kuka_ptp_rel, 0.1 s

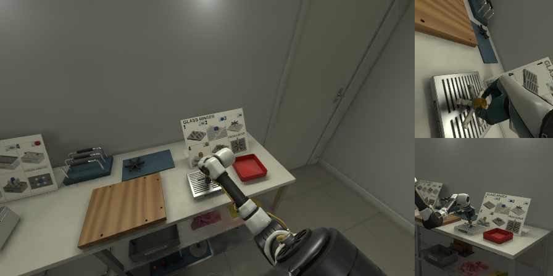R joints 11 25 101 24 -71 -21, 503 -370 80, 9 -24 -97, 93 36 0, 10, tips 16 30 125, 15 66 125, 7 45 63, -10 42 56, -22 42 51. Torso joints 447. Base. Head -36 36. Camera 62 -55 705, 66 -47 -59, -58 -81 0

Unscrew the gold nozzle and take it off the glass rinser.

PTP_REL {A1 -0.72, A2 3.29, A3 -0.34, A4 8.90, A5 1.60, A6 -11.79}
GRIP(0.0)
